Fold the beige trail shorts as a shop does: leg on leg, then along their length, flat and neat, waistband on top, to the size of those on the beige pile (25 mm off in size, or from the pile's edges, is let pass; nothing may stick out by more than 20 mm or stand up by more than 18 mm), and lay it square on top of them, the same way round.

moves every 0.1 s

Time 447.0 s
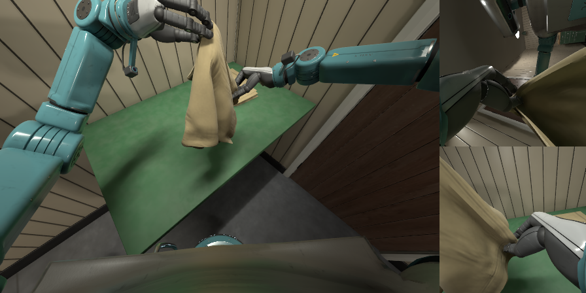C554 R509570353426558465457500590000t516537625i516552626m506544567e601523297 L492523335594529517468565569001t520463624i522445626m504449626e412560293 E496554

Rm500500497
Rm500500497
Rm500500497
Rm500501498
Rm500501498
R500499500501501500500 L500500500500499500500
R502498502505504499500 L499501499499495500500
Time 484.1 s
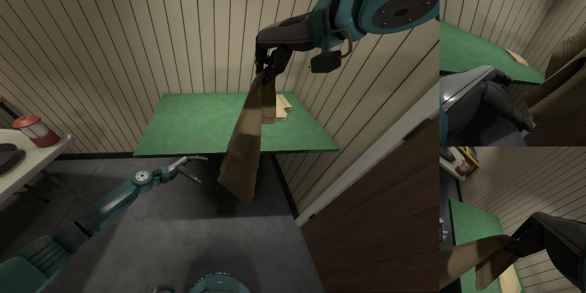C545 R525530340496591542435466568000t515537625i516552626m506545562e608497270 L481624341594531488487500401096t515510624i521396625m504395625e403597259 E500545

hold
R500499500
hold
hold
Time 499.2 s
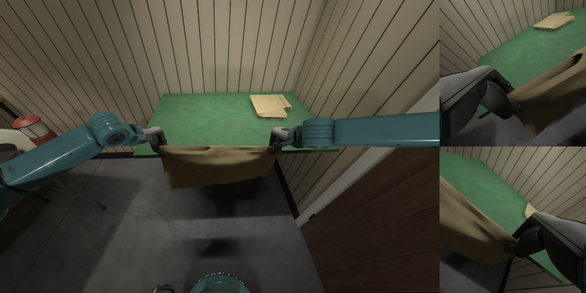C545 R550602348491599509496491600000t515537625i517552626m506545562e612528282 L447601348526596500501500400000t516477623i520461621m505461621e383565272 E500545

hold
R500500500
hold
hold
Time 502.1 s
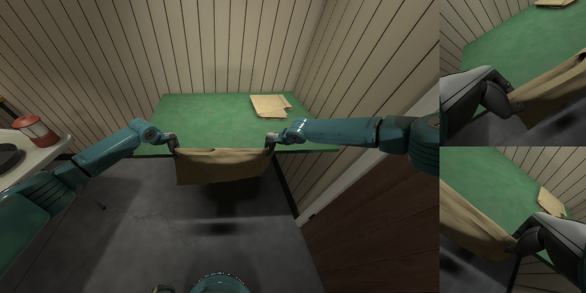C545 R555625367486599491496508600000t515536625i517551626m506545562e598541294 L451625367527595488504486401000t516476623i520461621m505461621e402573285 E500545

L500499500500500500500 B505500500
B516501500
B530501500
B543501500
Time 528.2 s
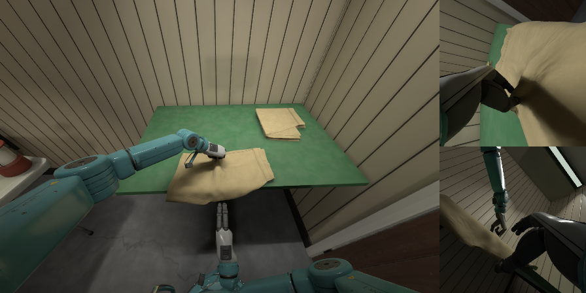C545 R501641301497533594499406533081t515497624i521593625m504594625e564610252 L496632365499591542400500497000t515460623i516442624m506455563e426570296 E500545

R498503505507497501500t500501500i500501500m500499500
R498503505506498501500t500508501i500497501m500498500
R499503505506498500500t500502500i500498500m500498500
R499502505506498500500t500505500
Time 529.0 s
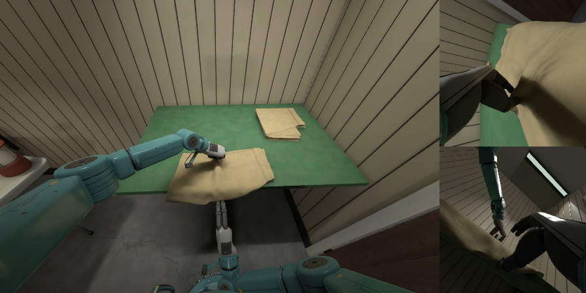C545 R500642306490516598499401516074t515503625i521591626m504591625e558610252 L496632365499591542400500497000t515460623i516442624m506455563e426570296 E500545

R499502506505499500500m500501500
R499502506505498500500
R500501505505498500500
R500500505504499501500
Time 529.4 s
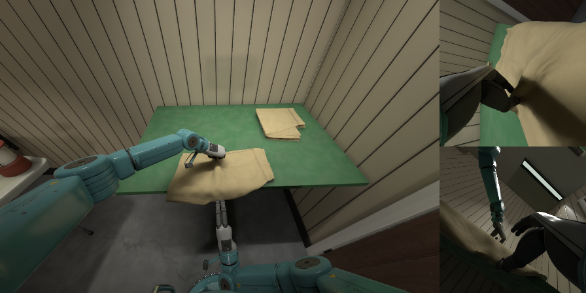C545 R499642308488509599499400509075t515502625i521592625m504592625e553610252 L496632365499591542400500497000t515460623i516442624m506455563e426570296 E500545

R500501506
R499501506500500500500
R499500506
R500500506
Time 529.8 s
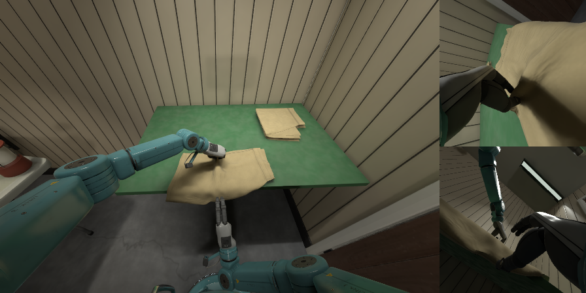C545 R499642311488508599500400508075t515502625i521592625m504592625e551609253 L496632365499591542400500497000t515460623i516442624m506455563e426570296 E500545

R500500506
R499500506
R499500506
R500500506
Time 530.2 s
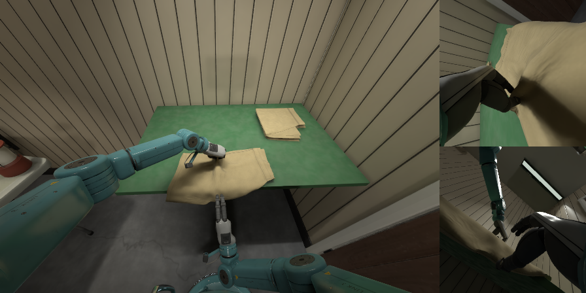C545 R499643313488508599499400508075t515502625i521592625m504592625e550609254 L496632365499591542400500497000t515460623i516442624m506455563e426570296 E500545

R500500506
R499500506
R499500505
R500500505
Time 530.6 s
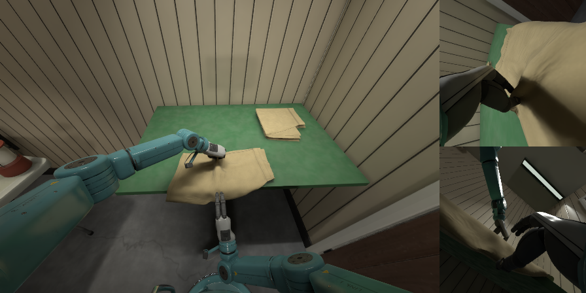C545 R499642316488508599500400508075t515502625i521592625m504592625e549609254 L496632365499591542400500497000t515460623i516442624m506455563e426570296 E500545

R500500506
R500500506
R500500506
R500500505
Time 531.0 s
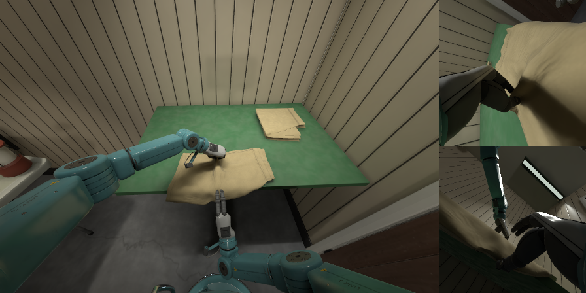C545 R499642318488508599500400508075t515502625i521592625m504592625e548608255 L496632365499591542400500497000t515460623i516442624m506455563e426570296 E500545

R499500505
R499500506
R500500506
R501500506
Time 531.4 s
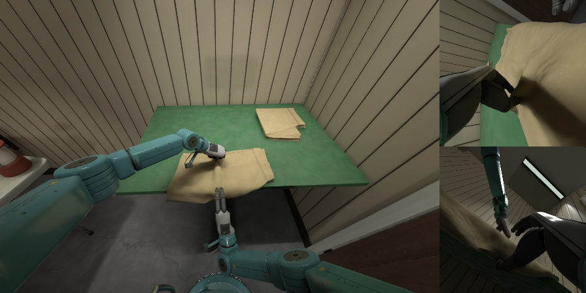C545 R499642321488508599500400508075t515502625i521592625m504592625e546608256 L496632365499591542400500497000t515460623i516442624m506455563e426570296 E500545

R500500506
R500500506
R500500506
R500500506
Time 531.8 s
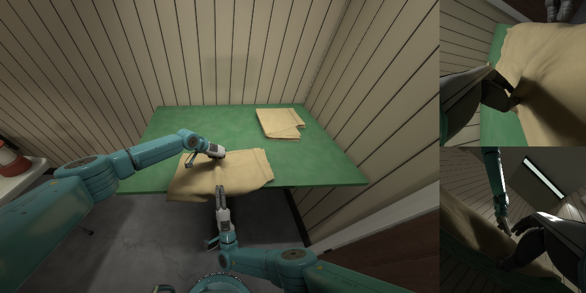C545 R499642323488508599500400508075t515502625i521592625m504592625e545607256 L496632365499591542400500497000t515460623i516442624m506455563e426570296 E500545

R499500506
R500500506
R500500505
R500500505
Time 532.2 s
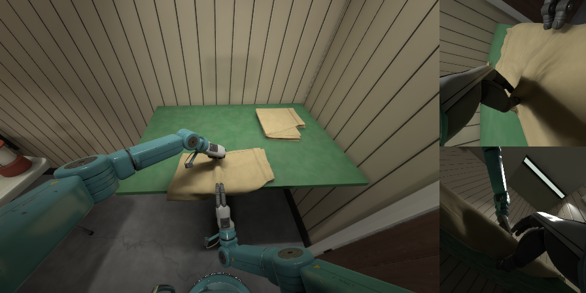C545 R498642326488508599500400508075t515502625i521592625m504592625e542606257 L496632365499591542400500497000t515460623i516442624m506455563e426570296 E500545

R500500506
R500500506
R500500505
R500500503
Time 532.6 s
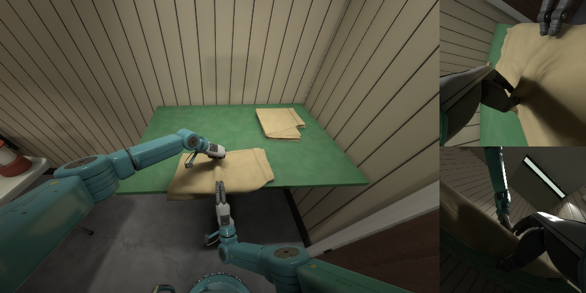C545 R498642328488508599500400508075t515502625i521592625m504592625e540606257 L496632365499591542400500497000t515460623i516442624m506455563e426570296 E500545

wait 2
R500500500t500499500i500501500
Rt500493500i500507500m500506500
Rt500488499i500512499m500512500
Rt500487498i500512499m500513500
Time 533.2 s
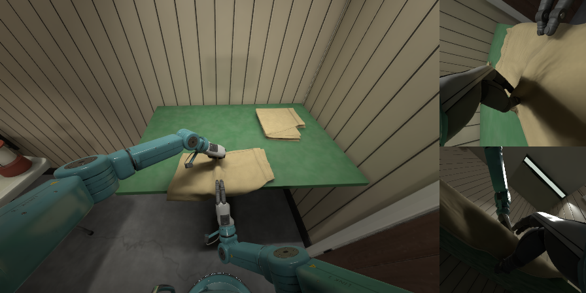C545 R498642328488508599500400508092t515493624i521601625m504600626e539606257 L496632365499591542400500497000t515460623i516442624m506455563e426570296 E500545

Ri500508499
Rt500496499
hold
hold
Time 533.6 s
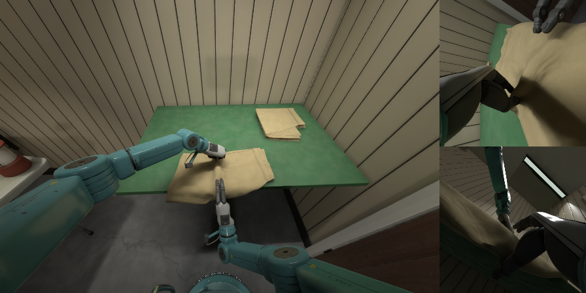C545 R498642328488508599500400508096t515487623i521605624m504606625e539606257 L496632365499591542400500497000t515460623i516442624m506455563e426570296 E500545

hold
hold
hold
hold
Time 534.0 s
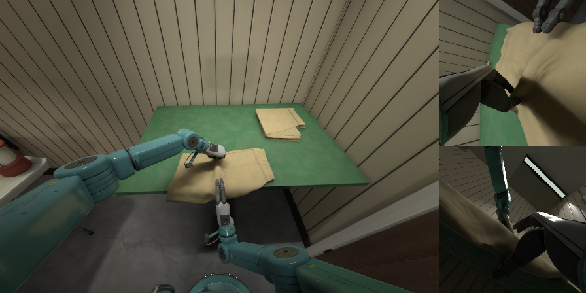C545 R498642328488508599500400508096t515487623i521605625m504606625e539606257 L496632365499591542400500497000t515460623i516442624m506455563e426570296 E500545

hold
hold
hold
hold
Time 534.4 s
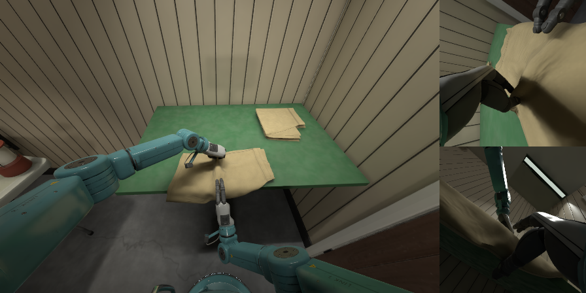C545 R498642328488508599500400508096t515487623i521605625m504606625e539606257 L496632365499591542400500497000t515460623i516442624m506455563e426570296 E500545

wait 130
Rt500510502i500495501m500496500
Ri500490501m500490500
Rt500509501i500490500m500488500
Rt500505500i500494499m500495500
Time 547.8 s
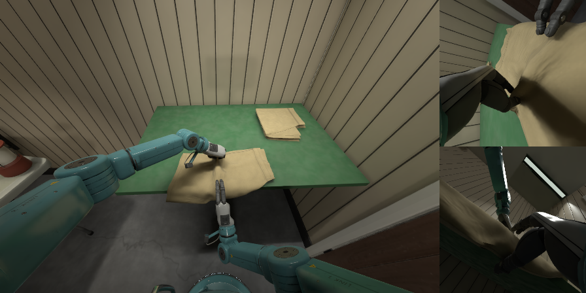C545 R498642328488508599500400508084t515497625i521595626m504598625e539606257 L496632365499591542400500497000t515460623i516442624m506455563e426570296 E500545

Rt500504500i500499499m500496500
Rt500505500i500499500
Rt500501500i501500500m500499500
Rm500499500
R500499500t500499500
hold
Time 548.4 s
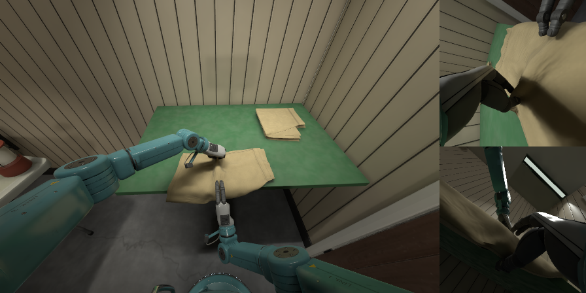C545 R498642328488508599500400508078t515500624i522593625m504594625e540606257 L496632365499591542400500497000t515460623i516442624m506455563e426570296 E500545

R500499500i499500500
hold
R500499500t500504500i499495500m500496500
R500498499t500505500i500495500m500495500e509503499
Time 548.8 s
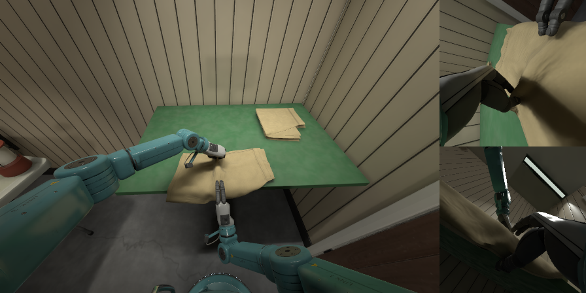C545 R498642328488508599500400508077t515501624i521592625m504593625e541606257 L496632365499591542400500497000t515460623i516442624m506455563e426570296 E500545

R500497499i500495500m500495500e511504498
R501497498i500499500m500499500
R500497497t500508500i500494500m500497500
R500497497t500501500i500499500m500499500
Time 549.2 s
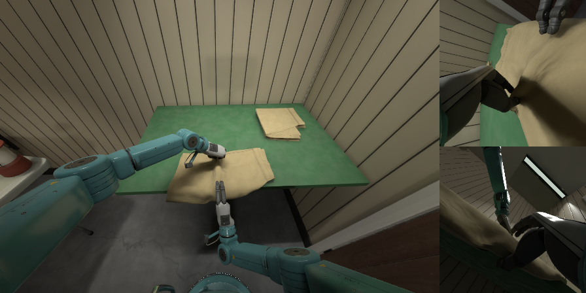C545 R499641327488508599500400508067t515506624i521587625m504589625e546607257 L496632365499591542400500497000t515460623i516442624m506455563e426570296 E500545

R500497497t500508500i500494500m500496500
R500497497t500502500i500497500m500497500
R500496496t499500500i500499500m500499500
R500496496t500511499i500492499m500495499
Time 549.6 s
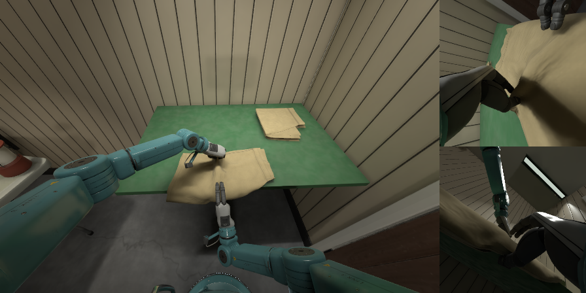C545 R498639326488508599500400508059t515510625i521583625m504585625e549608257 L496632365499591542400500497000t515460623i516442624m506455563e426570296 E500545

R501496497t499500500i500499500m500499500
R500496497t500504500i500497500m500498500
R500497497t501511499i500492500m500494500
R500497497t500504500i500496500m500496500
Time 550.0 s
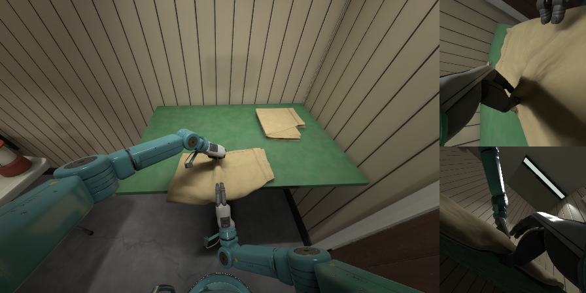C545 R499638324488508599499400508050t515515624i521578625m504582625e552608257 L496632365499591542400500497000t515460623i516442624m506455563e426570296 E500545

R500496497t500503500i500497500m500495500
R500496497t500501500i500499500m500499500
R500496498t500511498i500492499m500497499
R500497498t500499500i500501500m500497500
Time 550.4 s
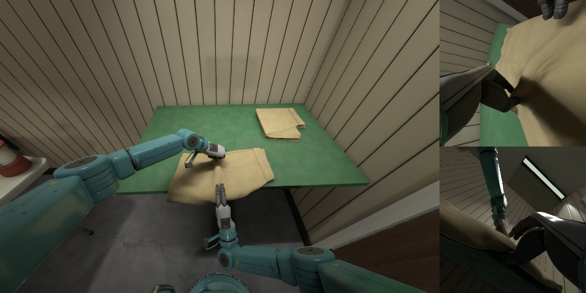C545 R499636323488508599499400508039t516521624i521573625m504578625e555608258 L496632365499591542400500497000t515460623i516442624m506455563e426570296 E500545

R500497499t500505500i500496500m500497500
Rt500497501i500501501m500500501
R500498500t500501500i500498500m500496500
Rm500495500
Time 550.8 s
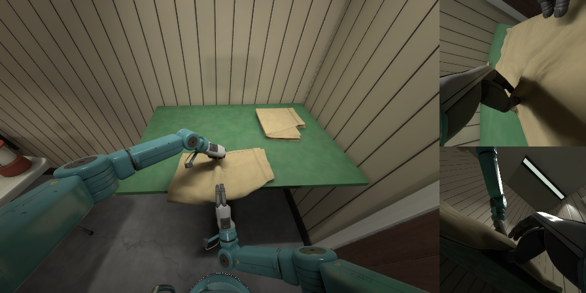C545 R499635323488508599500400508036t515523624i521571625m504575625e556608258 L496632365499591542400500497000t515460623i516442624m506455563e426570296 E500545

R500499500
R501499500t500508499i500494499m500499500
Rt500500501i501500500m500499500
Rt500504500i500498500m500498500
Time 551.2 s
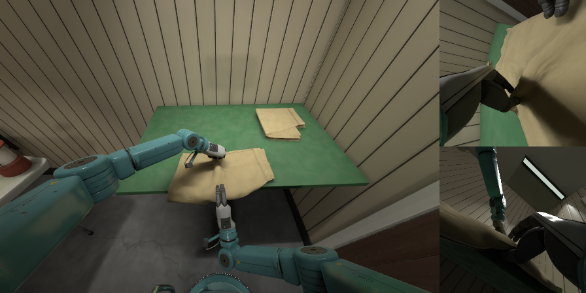C545 R499635323488508599499400508028t515526624i521567625m504571625e556608258 L496632365499591542400500497000t515460623i516442624m506455563e426570296 E500545

Rt500497500i500503500m500499500
Rt500498500i500502500
hold
hold
hold
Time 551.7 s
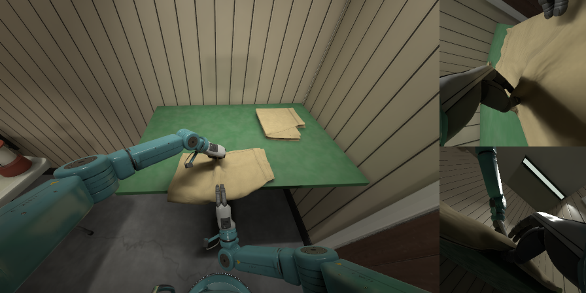C545 R499635323488508599500400508032t515523624i521570625m504570625e556608258 L496632365499591542400500497000t515460623i516442624m506455563e426570296 E500545

R499501501t500505500i500497500m500496500
R500503501
R500503500t500505500i500497500m500495500
R500503500t500505500i500497500m500495500
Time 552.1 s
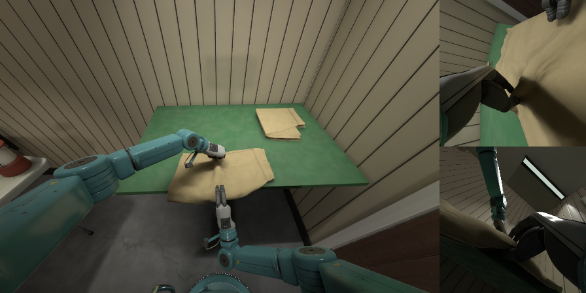C545 R499636323488508599500400508024t515528624i521567625m504566625e555608258 L496632365499591542400500497000t515460623i516442624m506455563e426570296 E500545

R500503500t500504500i500497500m500495500
Rt500504500i500497500m500495500
R500502500t500504500i500497500m500495500
Rt500505500i500497500m500495500
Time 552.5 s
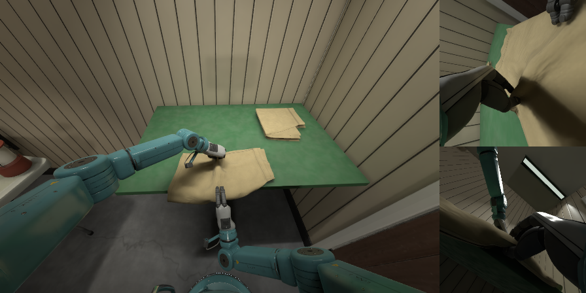C545 R499637323488508599500400508015t516532625i521564625m504560625e554608257 L496632365499591542400500497000t515460623i516442624m506455563e426570296 E500545

Rt500505500i500497500m500495500
R500501501t500505500i500497501m500495500
Rt499505500i500497501m500495500
Rt499505500i500496500m500495500
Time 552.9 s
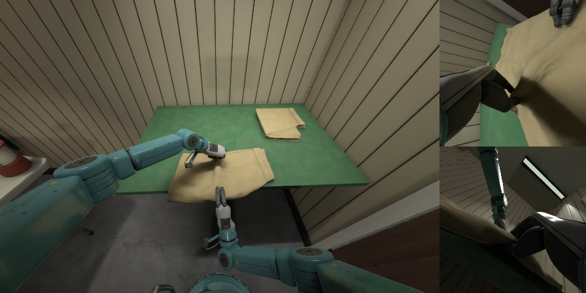C545 R499637323488508599500400508005t515537625i521560626m504554626e553608257 L496632365499591542400500497000t515460623i516442624m506455563e426570296 E500545

Rt500506500i500493500m500495500
Rt500507499i500493499m500494499
Rt500506499i500493499m500493499
Rt500504499i500492499m500497499
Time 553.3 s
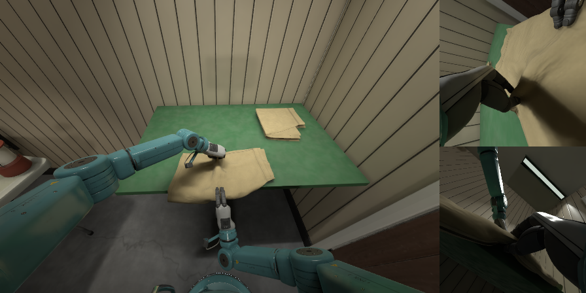C545 R499637323488508599500400508003t515536626i521556626m504553627e553608257 L496632365499591542400500497000t515460623i516442624m506455563e426570296 E500545

Rm500497498
Ri500492498
Rt501513496i499493497m500494497
Rt502526491i498486494m501490495
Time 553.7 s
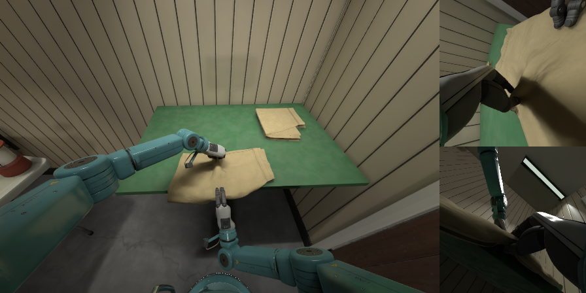C545 R499637323488508599500400508003t515535626i522553626m504553627e553608257 L496632365499591542400500497000t515460623i516442624m506455563e426570296 E500545

Rt504536484i497479490m501486493
Rt505539481i497477488m501484492
hold
hold
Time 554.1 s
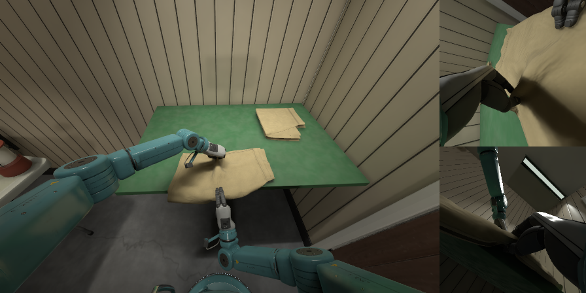C545 R499637323488508599500400508002t516536626i522552626m508554627e553608257 L496632365499591542400500497000t515460623i516442624m506455563e426570296 E500545

hold
hold
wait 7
R500497500499500500500 L500498500
R500494500498500500500 L500496500
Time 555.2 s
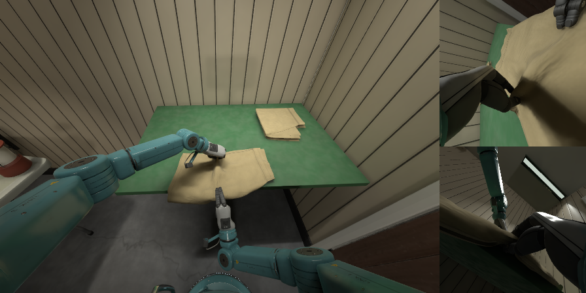C545 R499637323488509599500400509002t516536626i522552626m509554627e554608257 L496632365499591542400500497000t515460623i516442624m506455563e426570296 E500545

R500490500498500499500i497478489 L501494500
R500487500498500499500 L501492501
R500485500498500500500 L501490501
R500485500498499500500 L501489501
